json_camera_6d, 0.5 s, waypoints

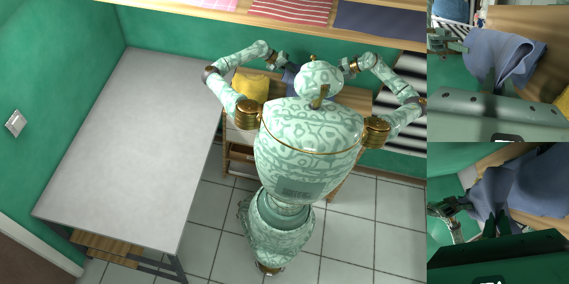R 567 -331 1737, -76 20 62, 62 52 59, 9. L 391 -353 1759, 79 45 41, -58 34 74, 14. Base. Camera 1501, -2 -54 -84
{"right": {"position": [0.567, -0.331, 1.737], "rotation": [0.198, -0.833, 0.517, 0.617, 0.516, 0.594], "gripper": 0.009}, "left": {"position": [0.391, -0.353, 1.759], "rotation": [-0.192, 0.825, -0.532, -0.582, 0.341, 0.738], "gripper": 0.014}, "base": [0.000, 0.000, 0.000]}

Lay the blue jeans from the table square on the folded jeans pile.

{"right": {"position": [0.568, -0.331, 1.737], "rotation": [0.198, -0.832, 0.519, 0.621, 0.516, 0.590], "gripper": 0.006}, "left": {"position": [0.389, -0.354, 1.759], "rotation": [-0.192, 0.827, -0.528, -0.582, 0.337, 0.740], "gripper": 0.007}, "base": [0.000, -0.005, -0.036]}
